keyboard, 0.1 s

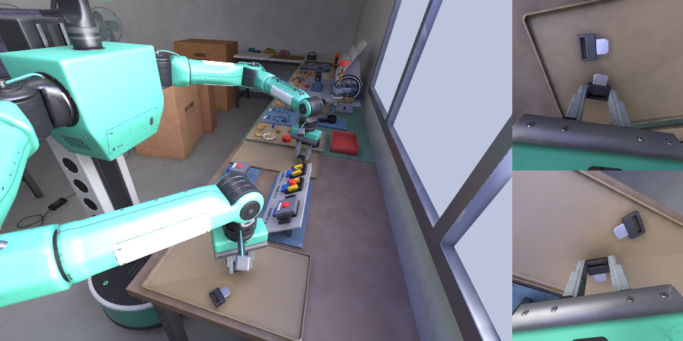R -25 484 311, 0 100 0, -95 0 -30, 33. L 209 490 829, 0 100 0, -81 0 59, 33. Base. Camera 521, 2 57 82, 100 -3 0

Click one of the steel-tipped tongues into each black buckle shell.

R> a3 r13 w12 q8 x33 L> a7 r9 s2 q1 x33
